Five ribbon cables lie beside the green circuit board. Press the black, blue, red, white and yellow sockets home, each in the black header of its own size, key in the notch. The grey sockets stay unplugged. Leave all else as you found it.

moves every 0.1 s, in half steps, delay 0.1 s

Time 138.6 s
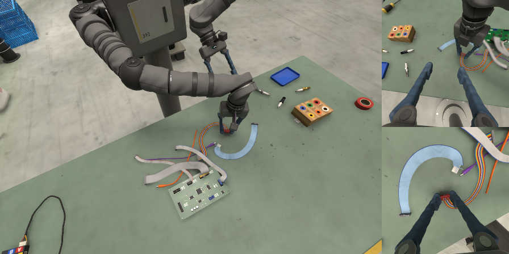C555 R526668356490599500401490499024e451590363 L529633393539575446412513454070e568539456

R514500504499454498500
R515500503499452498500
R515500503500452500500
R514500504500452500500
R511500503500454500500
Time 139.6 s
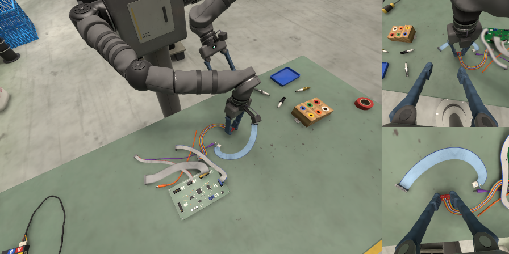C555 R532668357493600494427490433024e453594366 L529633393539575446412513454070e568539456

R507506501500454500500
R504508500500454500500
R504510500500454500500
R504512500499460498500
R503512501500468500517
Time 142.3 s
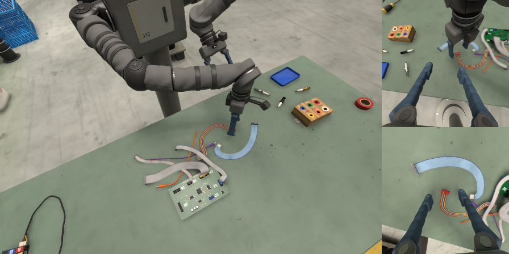C555 R533662357496600491464490407071e452593365 L529633393539575446412513454070e568539456

R499470503486516473500 L506486508528506528500
R497472504483520468500 L507486512531508533500
R494480506481522465500 L511490517532508535500
R493486508480524463500 L515490519532508535500
R494492510480524463500 L522492525532508535500
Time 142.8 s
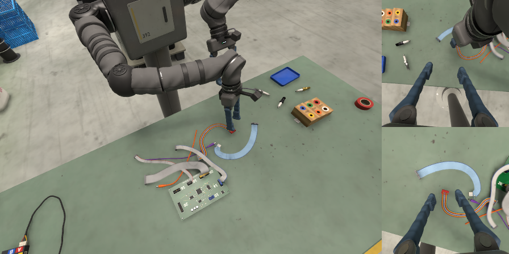C555 R533657358515597479451488414053e443591358 L530631395519590462408503461070e575541470

R493498508480524463500 L526494527531510533500
R493502508480522463500 L534496534531510533500
R491504509480522463500 L542498541529512534500
R491508509480522463500 L560500554526512532500e523532569
R492510506480522463500 L578504567518512526500e522536588
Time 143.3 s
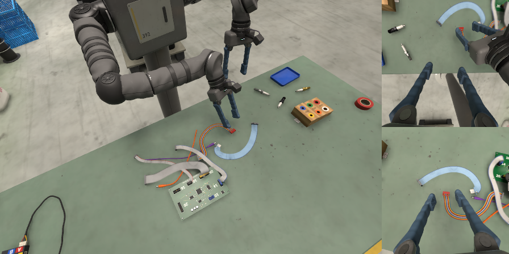C555 R531657360535585460434492425053e433594353 L537629402494598483407488466070e581547482

R492512506479522464500 L591508574502510512500e520542614
R491512505479524464500 L592512571486506499500e517562636
R494512506479524464500 L584512560470502486500e510578644
R496512505480522463500 L570510547465496480500e500582638
R497514504482520466500 L554508535462494475500
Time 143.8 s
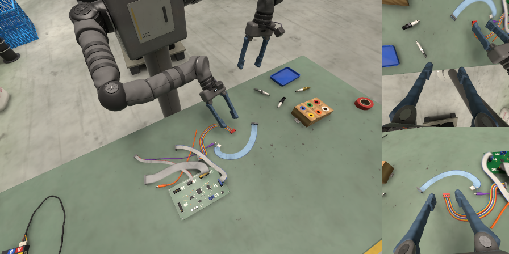C555 R530659361546568444422500437053e430603353 L554631415487597481406482472070e585558507

R497512499484516474500e507542517 L544506524462492475500
R500506500489510483500 L535504520462492475500
L532504517462492475500
R500502500 L527502513462490475500
L525502509463490477500
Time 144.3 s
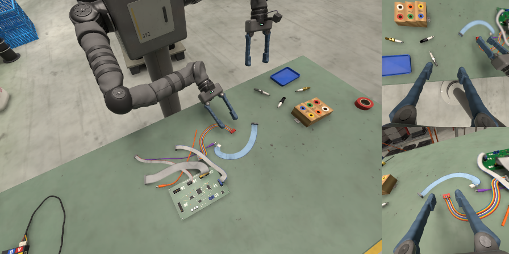C555 R530661361551554433417509445053e431610356 L564632421505589454405490471070e582575531

L518500504474494484500
hold
hold
L500500500499500498500
hold
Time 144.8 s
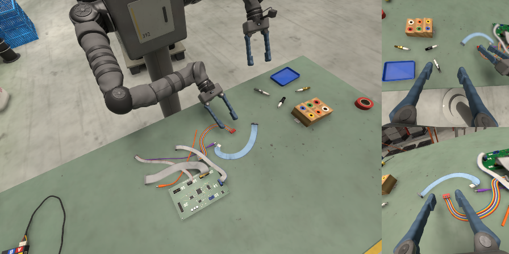C555 R529661361551553432417509445053e431611356 L567633422516578440405495469070e577584542

hold
hold
R513510486500500500479
R523522474500498500500
R526530468
R519532476499496498500
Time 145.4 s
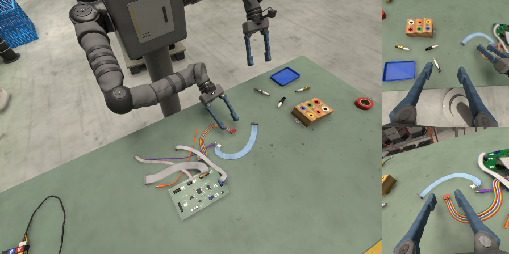C555 R531662359551553432417509445044e431610356 L567632422516578440405496469070e577584542

R511528487
R504526495
hold
R500508500
R500502500
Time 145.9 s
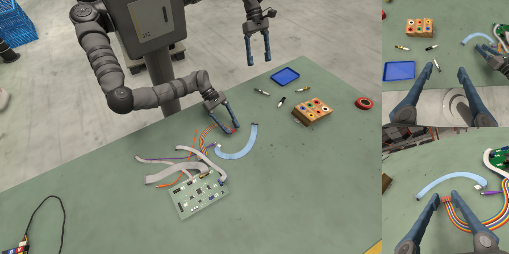C555 R534668356552553433418509443032e432612357 L567633422516578440405496469070e577584542

R500502500500500500487
hold
hold
hold
hold
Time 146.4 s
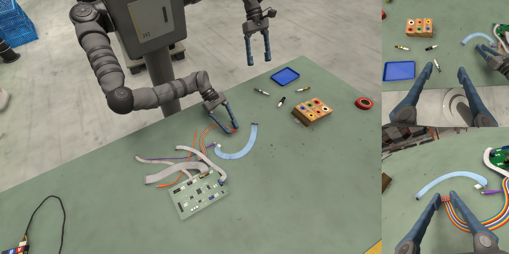C555 R534668356552553433418509443024e432612357 L567632422516578440405496469070e577584542

hold
R500500500500500500494
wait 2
R489478501505498502500
R478458500512498505500
R456434494518496509500
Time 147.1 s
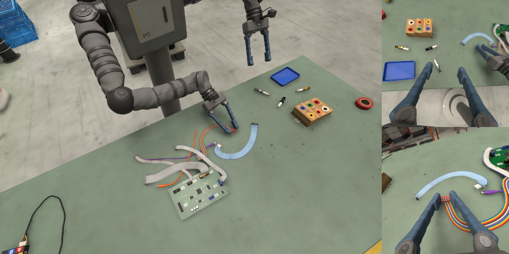C555 R533668356552553433418509443024e431612357 L567633422516578440405496469070e577584542

R439426487524496512500e436426452
R423426475531496515500
R412434467533496516500
R407448456537498519500
R401460450537498519500
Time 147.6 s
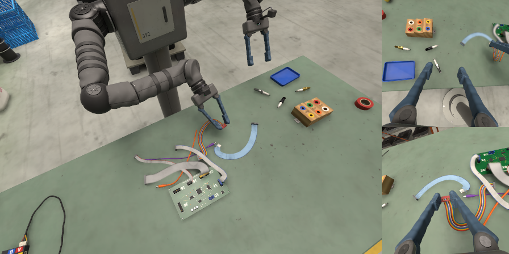C555 R523655354550566444419512443024e417597347 L567632422516578440405496469070e577584542

R402472443537500519500
R400482440535500520500
R403490431534502523500
R404498429534502523500
R408506424533504523500
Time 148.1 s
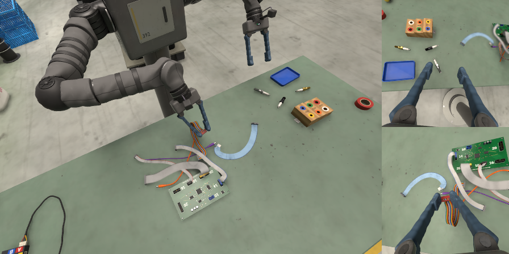C555 R502648343540584464418516446024e394586343 L567632422516578440405496469070e577584542

R412512422530504523500
R419520419528504524500
R423524414529504525500
R430532410527504526500
R438536408526504527500
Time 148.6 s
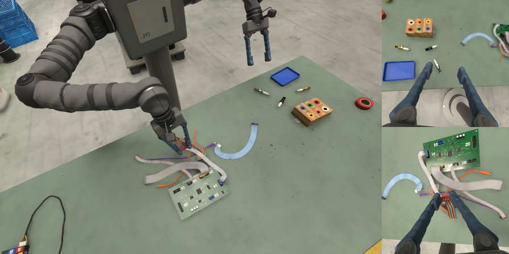C555 R483650327525595484414514451024e383584343 L567632422516578440405496469070e577584542

R451544406521504527500
R466548405518504526500
R485550411515504524500
R497544422510502519500
R503530451505502513500
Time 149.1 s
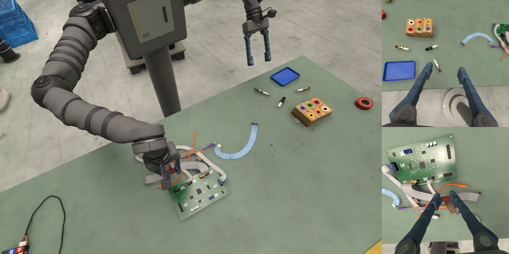C555 R471659305504600503411505456024e396586343 L567632422516578440405496469070e577584542

hold
hold
hold
hold
hold
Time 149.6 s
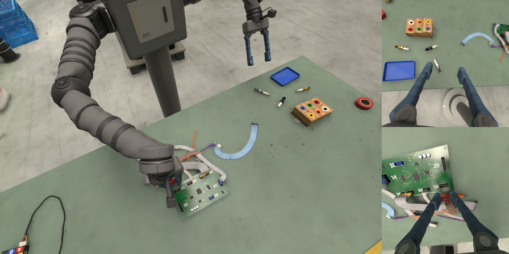C555 R472663299499600506410501456024e406588344 L567632422516578440405496469070e577584542

hold
R505508493503498501500
R509514486503494501500
R509520484505494502500
R509520486503494501500
R505516488
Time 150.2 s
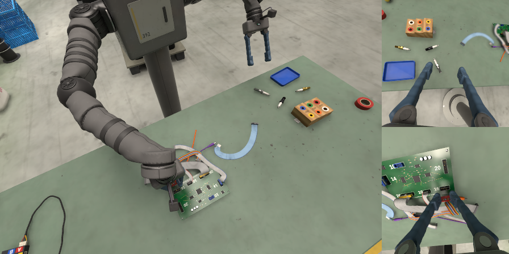C555 R473665297498600508411502454024e410590345 L567633422516578440405496469070e577584542

R506512490
R507506487
R508500485
R509498484
R508496485
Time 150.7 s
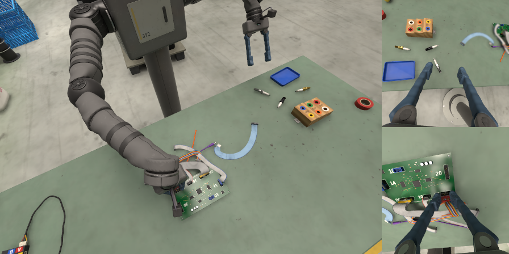C555 R474667295498600508412502453024e416592346 L567632422516578440405496469070e577584542

hold
hold
R501502497
hold
hold
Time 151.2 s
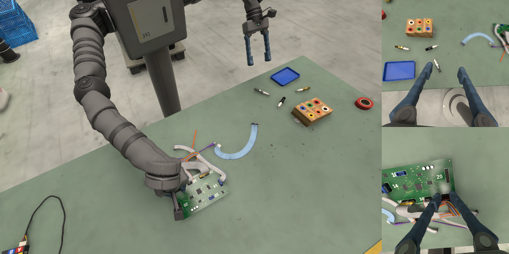C555 R475667293498600508412502453024e419592347 L567632422516578440405496469070e577584542

hold
R501502497
R503502496
hold
R501502497
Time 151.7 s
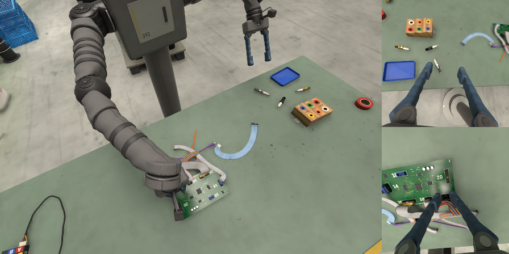C555 R475667292498600508412502453024e420592347 L567632422516578440405496469070e577584542

hold
hold
R499494503
R499488503499500498500
R500484500496496488500
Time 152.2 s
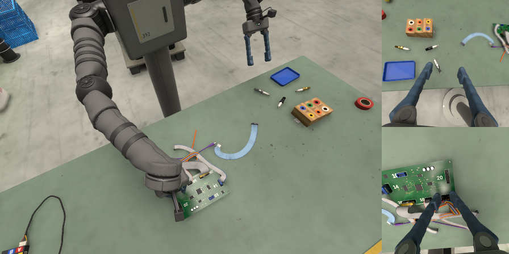C555 R475667292498600508412502453023e420592347 L567632422516578440405496469070e577584542

R503486496493492479500
R503494494491490475500
R504502495493490479500
R504508498497494486500
R502510499
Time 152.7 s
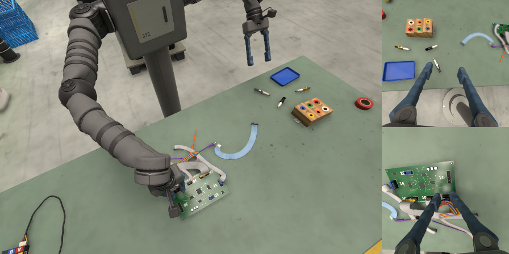C555 R476664292508600504414509449023e408592345 L567632422516578440405496469070e577584542

R497510504e487498498
R495508507
R495506507
hold
R499504503
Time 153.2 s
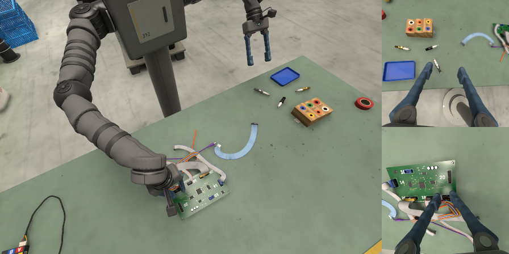C555 R475666292512599503416512448024e404592344 L567632422516578440405496469070e577584542

hold
hold
R502508499508498507500
R503510496517498511500
R505512493519496515500
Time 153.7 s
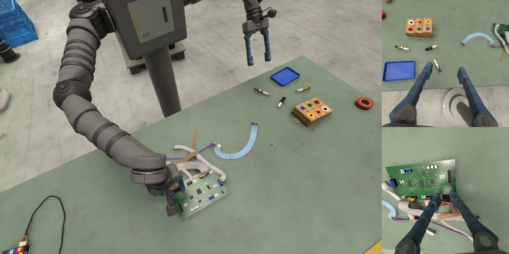C555 R475666293512599504416512448024e405592344 L567632422516578440405496469070e577584542

R504512495517498511500
hold
hold
hold
hold
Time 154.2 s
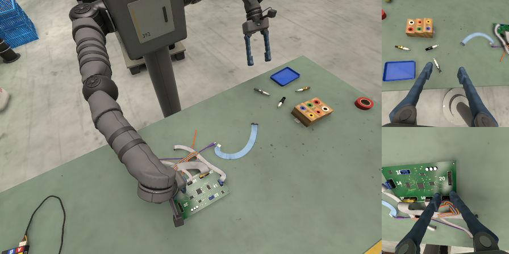C555 R476667292504599515416512448024e425593349 L567633422516578440405496469070e577584542

hold
R500496500492502497500
R500488500483502493500
R496480502472504490500
R494476506467506486500
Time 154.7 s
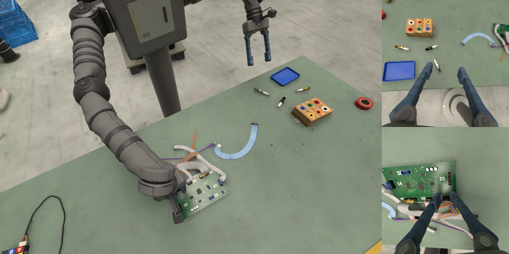C555 R476667291505599511415510448024e418592347 L567633422516578440405496469070e577584542

R494478510464508483500
R493482513463508481500
R494486514461508482500e397486498
R494488514461506482500
R494490514462506484500
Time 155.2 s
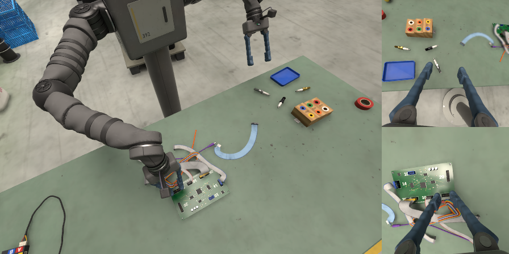C555 R475662293517597480413505451024e391589343 L567632422516578440405496469070e577584542

R493494513462506484500
R496496509467506486500
R497496504474504489500
R500496500
hold
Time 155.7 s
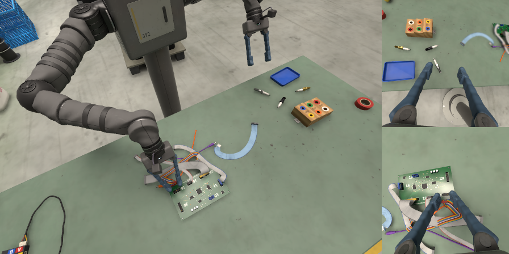C555 R473661295524588458412502453024e378590345 L567632422516578440405496469070e577584542

hold
hold
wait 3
R507504487498496496500
R514506475497492495500
R518510466497490495500
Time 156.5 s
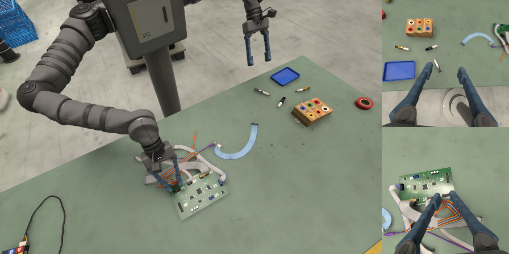C555 R474661294526586456412502452024e378590345 L567632422516578440405496469070e577584542

R517508468497490495500
R510508481
R503506494
R497506506499498498500
R494506510
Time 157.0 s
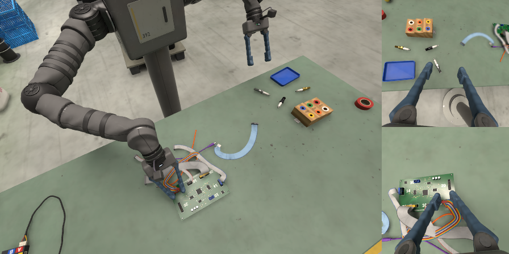C555 R476663290531584456415504448024e379592345 L567632422516578440405496469070e577584542

R494508510
R497510506
R497510506
R496510509
hold
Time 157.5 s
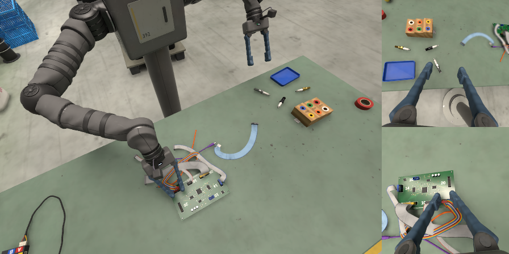C555 R476665292531584456415504447024e377593345 L567633422516578440405496469070e577584542

hold
hold
hold
R499502503
R501504502
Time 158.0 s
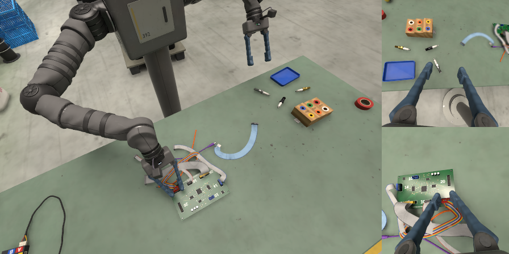C555 R475665292531584456415504447024e377594345 L567633422516578440405496469070e577584542

hold
R501504502
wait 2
R502508499510500506500
R504512495518498513500
R506512494521498514500
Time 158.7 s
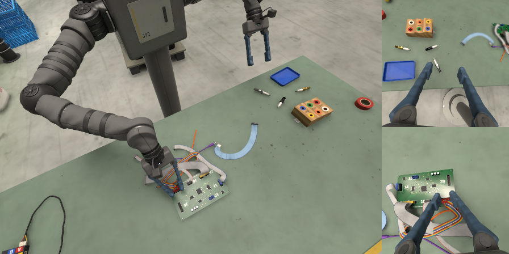C555 R475665292531584456415504448024e377593345 L567632422516578440405496469070e577584542

R506512494517498511500
R505510497
R504508498504500503500
hold
hold
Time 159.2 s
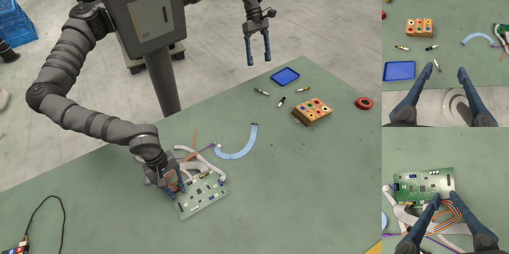C555 R476666291525591467415504447024e384592344 L567632422516578440405496469070e577584542

R500506500509502504500
R500506500518506509500
R501506502524506512500
R501508502525506514500
R501508502524502512500
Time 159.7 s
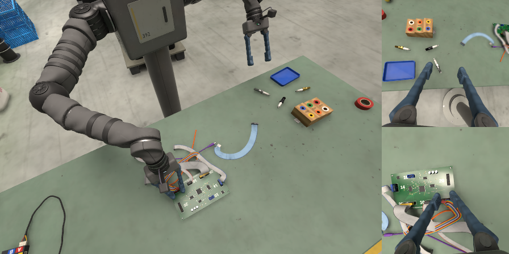C555 R476667291520594473414504450024e388591344 L567632422516578440405496469070e577584542

R501508502522502511500
R501508502514500506500
hold
hold
hold
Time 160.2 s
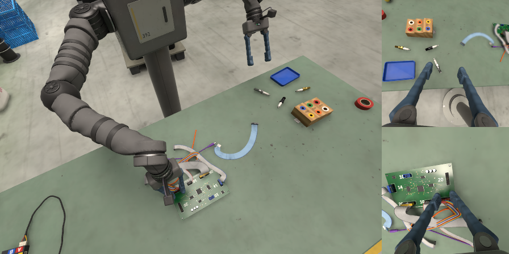C555 R475667291514598486413505451024e396591343 L567632422516578440405496469070e577584542

R501502502
R499500503500500500510
R499498503500500500509
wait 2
R501500502
hold
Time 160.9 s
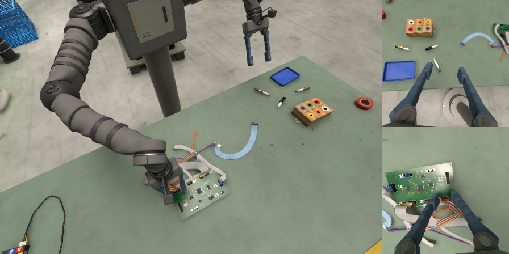C555 R475667292514598486413505451033e396591343 L567632422516578440405496469070e577584542

R502496499
R500482500e499484498
R500468500
R500470500
R500482500
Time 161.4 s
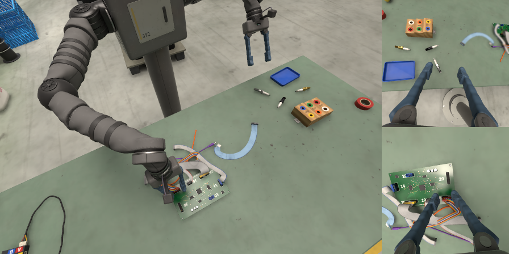C555 R476664292514598486413505451033e396589343 L567632422516578440405496469070e577584542

R503496501
R505498502
hold
hold
hold
